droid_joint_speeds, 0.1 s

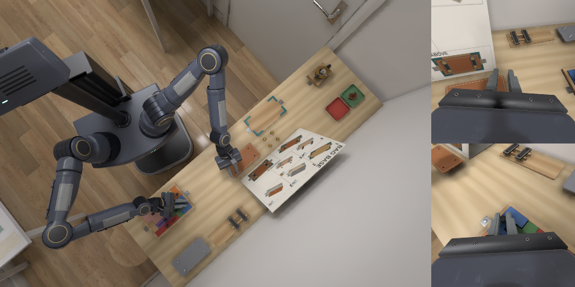R joints 13 65 41 110 41 -18 71, 485 93 32, 38 67 -64, 87 -49 0, 12. L joints 95 33 75 127 59 -17 66, 457 377 114, 74 -2 -67, -3 -100 0, 21. Torso joints 531. Base. Camera 391 305 1256, -9 5 -100, 45 90 1

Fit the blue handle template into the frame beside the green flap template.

[0.03, 0.07, 0.02, 0.00, -0.06, -0.04, 0.00, 1.00, 0.00, 0.00, 0.00, 0.00, 0.00, 0.00, 0.00, 0.81, 0.000, 0.000, 0.000, 0.00]
